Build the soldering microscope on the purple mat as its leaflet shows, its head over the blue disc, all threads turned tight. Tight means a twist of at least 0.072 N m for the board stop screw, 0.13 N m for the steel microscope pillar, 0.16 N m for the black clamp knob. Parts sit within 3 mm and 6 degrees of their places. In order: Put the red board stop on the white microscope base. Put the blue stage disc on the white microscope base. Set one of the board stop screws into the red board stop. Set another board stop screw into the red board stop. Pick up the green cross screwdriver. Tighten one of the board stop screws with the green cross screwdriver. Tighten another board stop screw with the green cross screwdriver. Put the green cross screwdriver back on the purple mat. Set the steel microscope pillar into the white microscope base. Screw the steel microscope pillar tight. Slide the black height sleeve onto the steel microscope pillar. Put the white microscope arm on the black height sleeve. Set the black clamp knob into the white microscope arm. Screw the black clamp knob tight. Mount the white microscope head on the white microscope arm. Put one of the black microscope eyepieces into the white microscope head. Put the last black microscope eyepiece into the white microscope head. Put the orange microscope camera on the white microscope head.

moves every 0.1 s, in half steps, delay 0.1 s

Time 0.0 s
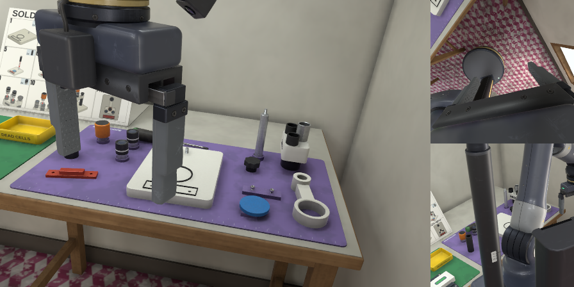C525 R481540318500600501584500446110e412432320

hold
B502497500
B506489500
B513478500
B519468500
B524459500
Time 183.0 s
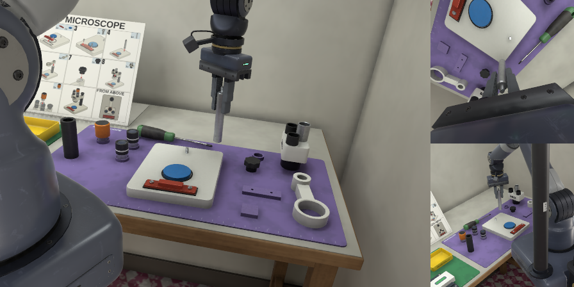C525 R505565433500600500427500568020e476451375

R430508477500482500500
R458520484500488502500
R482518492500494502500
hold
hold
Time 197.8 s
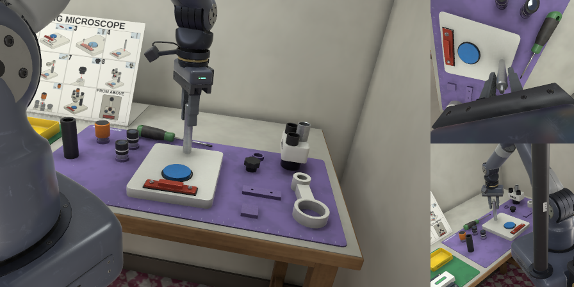C525 R491573431499600500449499586028e471451378

R500498498500454500500
hold
hold
R500500500500526500500
R500500500500574500500
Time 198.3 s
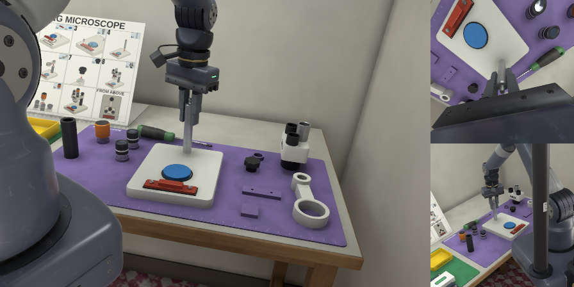C525 R491573431499600500418499557020e471451378

R500500498500608500500
R500500500500620500500
R500500500500622500500
R500500500500620500500
R500500500500618500500
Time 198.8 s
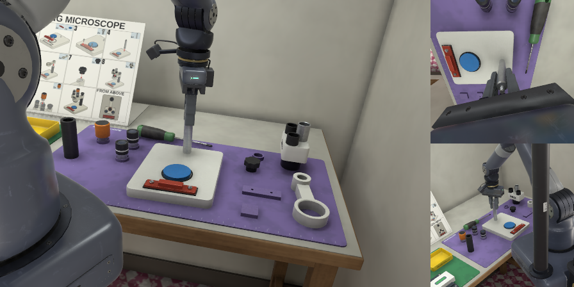C525 R491573431499600500496500600020e471451378

R500500500500620500500
R500500500500620500500
R500500500500618500500
R500500500500620500500
R500500500500618500500
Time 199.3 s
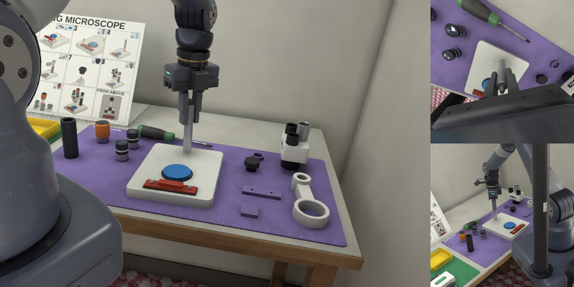C525 R491573431499600500588500547020e471451378

R500500500500620500500
R500500500500618500500
R500500500500620500500
R500500500500618500500
R500500500500622500500
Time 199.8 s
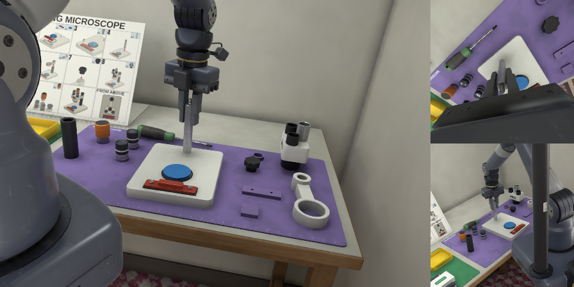C525 R491573431500600500582500442020e471451378

R500500500500622500500
R500500500500620500500
R500500500500618500500
R500500500500620500500
R500500500500620500500
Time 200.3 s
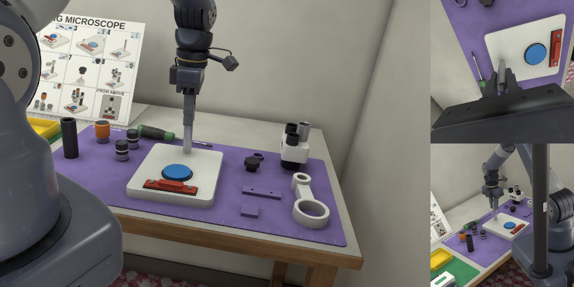C525 R491573431500600500483500401020e471451378

R500500500500622500500
R500500500500620500500
R500500500500620500500
R500500500500620500500
R500500498500592500500
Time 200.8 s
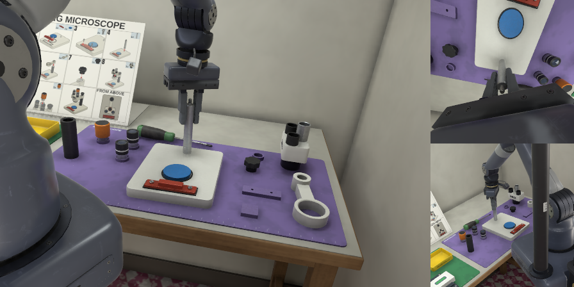C525 R491573431499600500404499473020e471451378

R500500498500546500500
hold
hold
R500500500500500500510
R500500500500500500509
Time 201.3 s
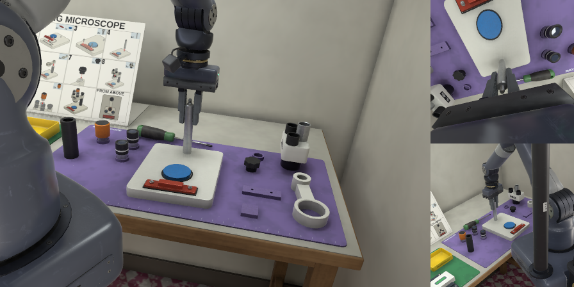C525 R491573431499600500401499515020e471451378

hold
R500498498
R500498498500490500500
R500498498502450500500
R500498498502406500500
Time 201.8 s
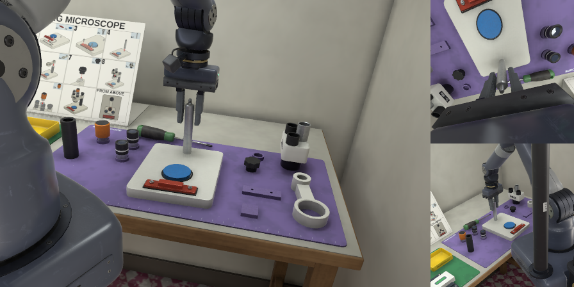C525 R491574431499600500401499512029e471451378

R500498496500386500500
R500498496500380500500
R500500498500380500500
R502500498500380500500
R500498498500380500500
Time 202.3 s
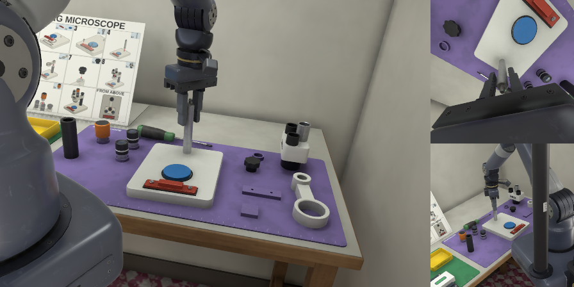C525 R491573431499600500436500423029e471451378

R500498498500380500500
R500498498500380500500
R500500498500382500500
R500498498500382500500
R500498498500380500500
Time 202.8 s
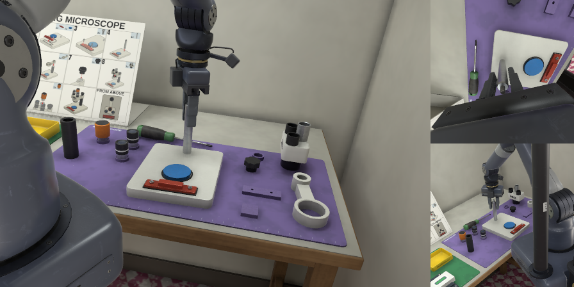C525 R491574431500600500542500409029e471451378

R500498498500380500500
R500500498500382500500
R500500498500382500500
R500498498500382500500
R500498498500382500500
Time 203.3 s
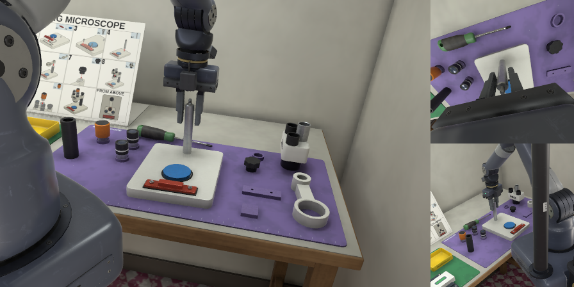C525 R491574431500600500600500499029e471451378

R500498498500380500500
R500498498500378500500
R500498498500382500500
R500498498500380500500
R500500498500380500500
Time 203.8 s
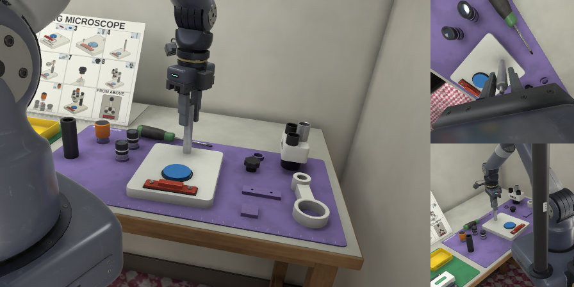C525 R491573431500600500545500589029e471451378

R500500498500382500500
R500498498500380500500
R500498498502380500500
R500498498502388500481
R502498498500430500500
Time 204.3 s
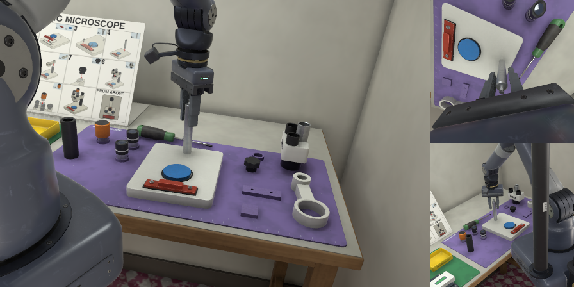C525 R490573431500600500439500579029e471451378

hold
R500500498500496500500
hold
hold
hold
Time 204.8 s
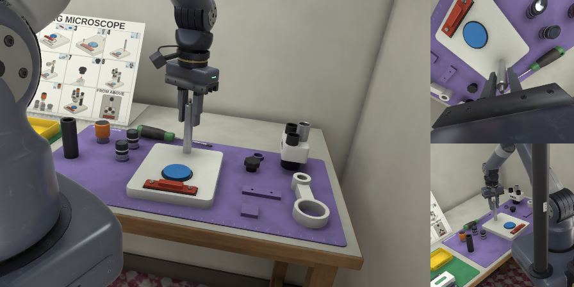C525 R491574431500600500417500556022e471451378

hold
R500498498500510500500
R500498498500550500500
R500498498500594500500
R500498498500616500500
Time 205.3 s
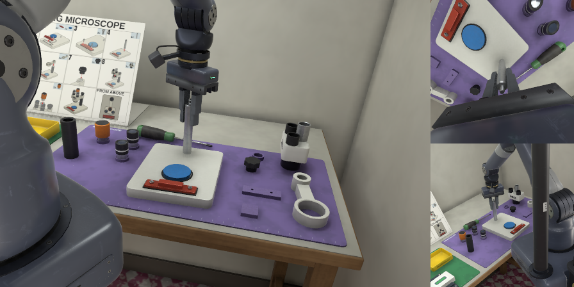C525 R491574431500600500427500569019e471451378

R500498498500618500500
R498498498500618500500
R498498500500618500500
R498498500500618500500
R498498500500620500500
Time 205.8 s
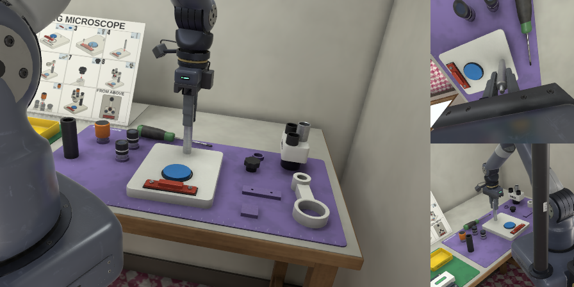C525 R491574431500600500528500596019e471451378

R500498500500620500500
R500498500500620500500
R500498500500618500500
R500498502500620500500
R500498502500620500500
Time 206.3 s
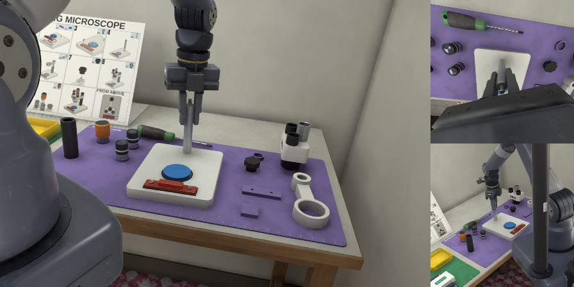C525 R491574431499600500599501516019e471451378

R500498502500620500500
R500498502500622500500
R502498500500618500500
R502498500500618500500
R502498500500618500500
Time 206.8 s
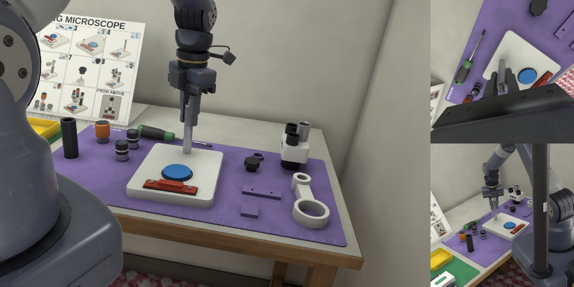C525 R490574431499600500557500418019e471451378

R502498500500620500500
R502498500500618500500
R502498500500618500500
R502498500500622500500
R502498498500620500500
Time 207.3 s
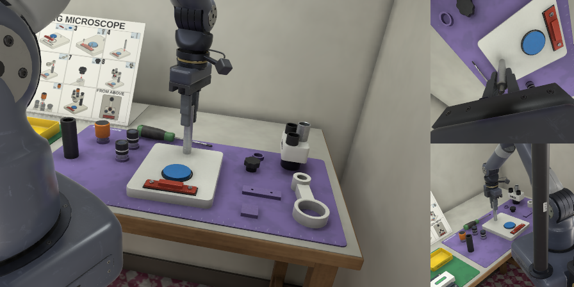C525 R490574431499600500452500412019e471451378

R502498498500618500500
R502498498500620500500
R500498498500612500500
R500498498500568500500
R500498498500524500500
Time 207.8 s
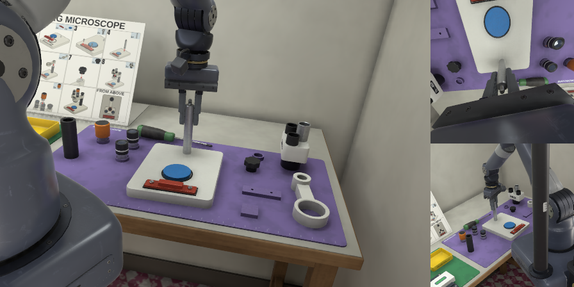C525 R491574431500600500400500504019e471451378

hold
hold
R500498498500500500510
R500498498500500500509
hold
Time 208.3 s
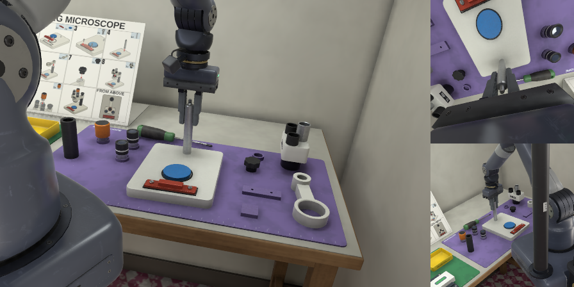C525 R491574431500600500401500515020e471451378

hold
R500498498500492500500
R500500498500454500500
R500500498500412500500
R500498498500392500500
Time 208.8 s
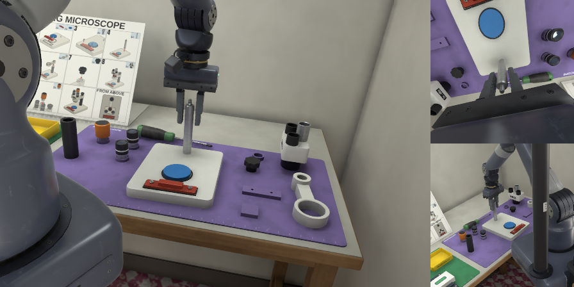C525 R491574431500600500400500501028e471451378

R500498498500390500500
R500498498500390500500
R500498498500388500500
R500498498500390500500
R500500498500390500500
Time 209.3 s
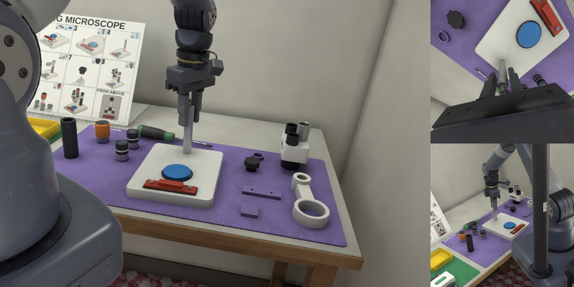C525 R491574431500600500448500414028e471451378

R500500498500390500500
R500498498500388500500
R500498498500388500500
R500498498500398500500
R500500498500436500500
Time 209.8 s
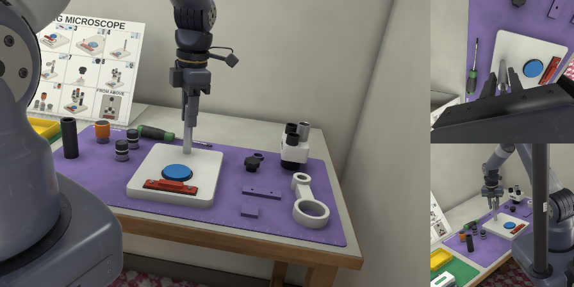C525 R491574431500600500548500412028e471451378

hold
hold
R500498498500500500481
hold
hold
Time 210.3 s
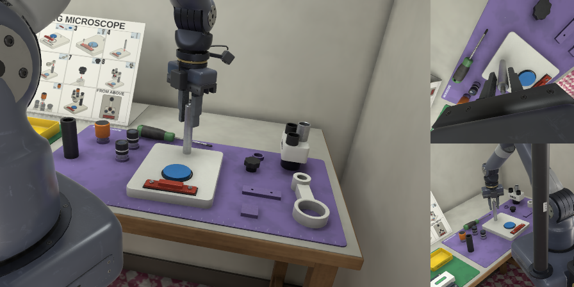C525 R491574431500600500571500429028e471451379

R500498498
R500498498500508500500
R500498498500546500500
R500498498500588500500
R500498498500606500500
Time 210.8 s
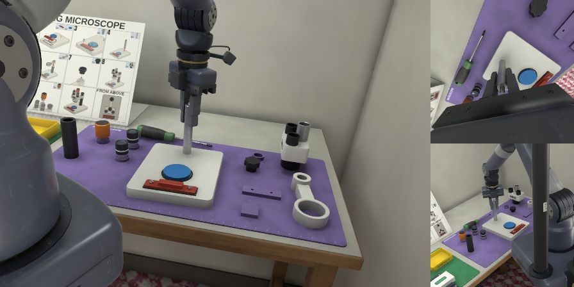C525 R491574431500600500559500419020e471451378

R500498500500608500500
R500498500500610500500
R500498500500612500500
R500498500500612500500
R500498500500612500500
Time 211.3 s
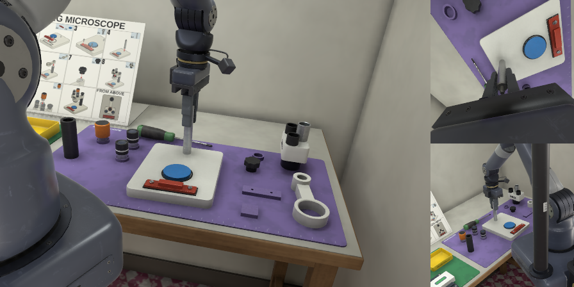C525 R491574431500600500463500407020e471451379

R500498500500612500500
R500498500500612500500
R500498500500612500500
R500498500500606500500
R500498498500564500500
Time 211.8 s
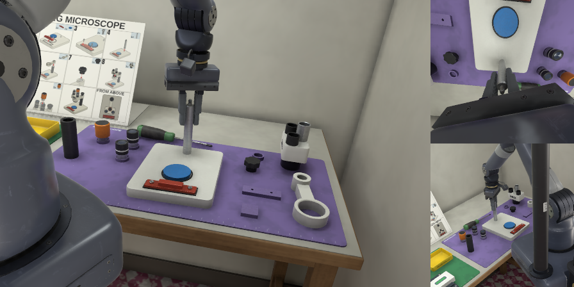C525 R491574431499600500401499486020e471451379

R500498498500524500500
hold
hold
R500498498502502500510
R500498498502502500508
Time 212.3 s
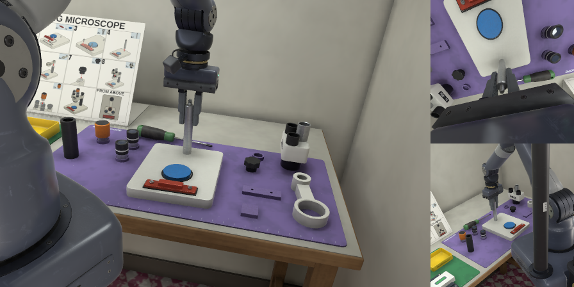C525 R491574431499600500401499514020e471452379

R500498498500502500500
hold
hold
hold
R500470496500492500500
R500438496500486500500
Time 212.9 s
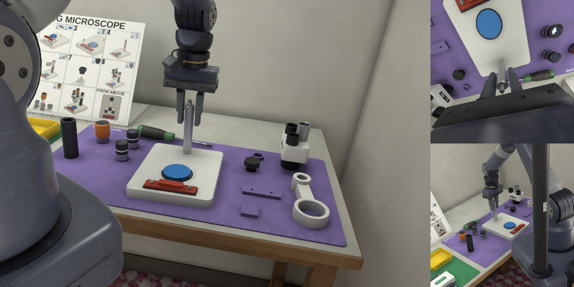C525 R491574431500600500401500515028e471451379

R498418498500480500500
R490420498500478500524
R460438494500472500500
R426468491500468500500
R398498489500466500500
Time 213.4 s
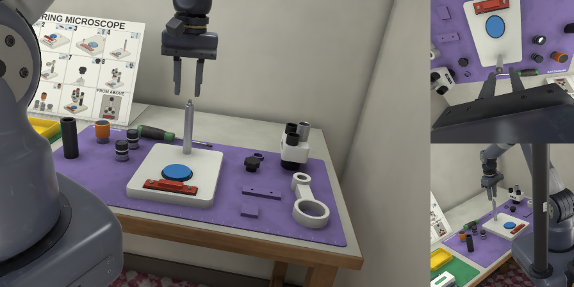C525 R487556431500600500400500495036e465443369

R386520487500468500500
R380528487500468502500
R378528487500468502500
R378528487500468500500
R380530487500468500500
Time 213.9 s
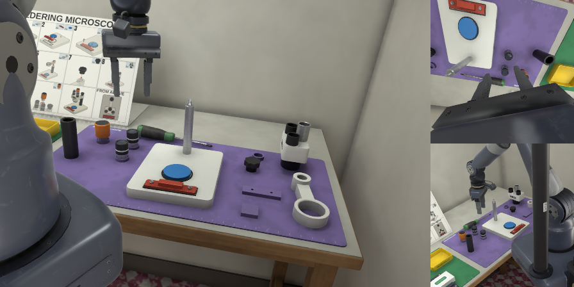C525 R456560427500600500406500465052e452440369

R386532487500468502500
R396532489502472502500
R426536493502480502500
R456540495500488502500
R480526498
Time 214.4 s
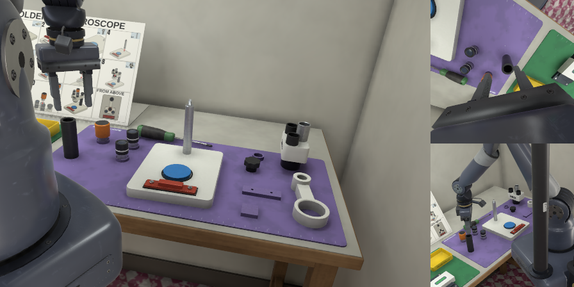C525 R428569424500600501419500441052e438443373

R494508500
R502500498
hold
hold
hold
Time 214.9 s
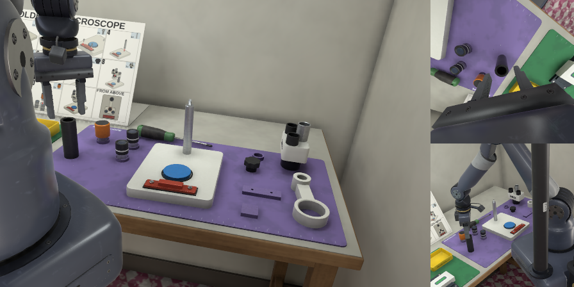C525 R425573424499600500420500440052e436445375

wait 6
R502524498
R504550498
R504556498
R502540498
R500522498
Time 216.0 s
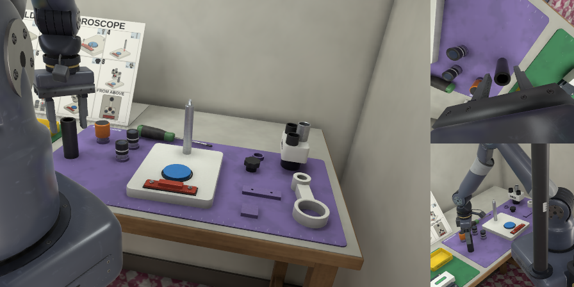C525 R425582424500600500420500440052e435450380

hold
hold
R500498498500498500469
hold
hold
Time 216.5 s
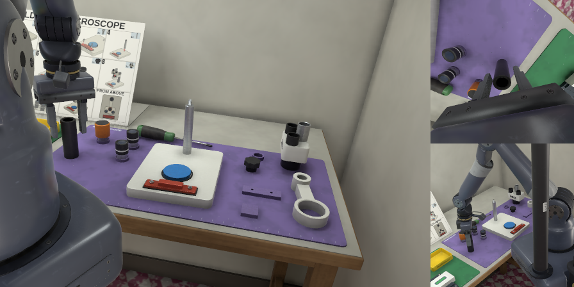C525 R425584424500600500421500439045e435452382

hold
hold
hold
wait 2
R506472500500492500500
R512446500500484500500
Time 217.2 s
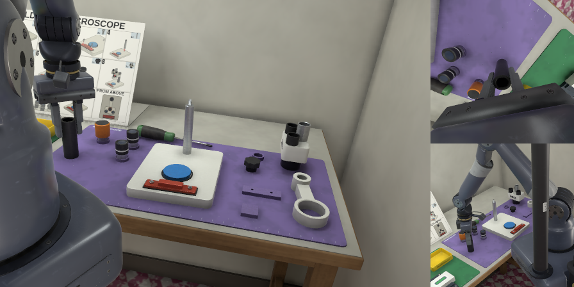C525 R425583424500600500421500438031e435452382

R530434500500476500500
R552434501500470500500
R578438505500466500500
R598442507500462500500
R608444509500462500500
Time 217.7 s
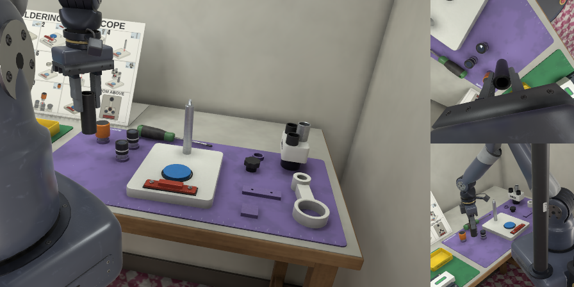C525 R439567425499600500440500420031e442443373

R608446507500462498500
R608446507500460498500
R608446507500460498500
R608446509500462498500
R606448507500462500500
